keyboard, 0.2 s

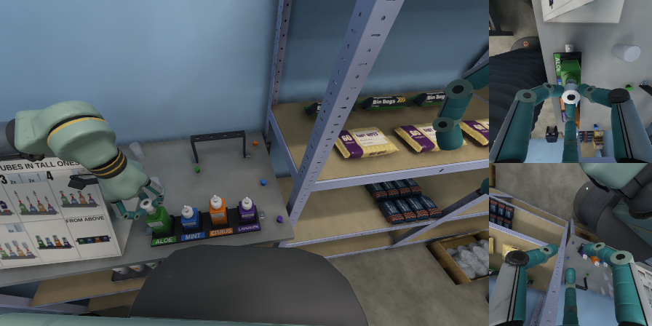R 227 130 118, 0 100 0, -100 0 -5, 45, tips 0 -31 147, 26 15 146, -26 15 146. L -243 433 236, 6 100 2, -60 2 80, 23, tips 0 21 145, 16 -10 144, -16 -9 144. Base. Camera 1444, 0 76 65, 100 0 0

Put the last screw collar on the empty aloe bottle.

L> f4 x15
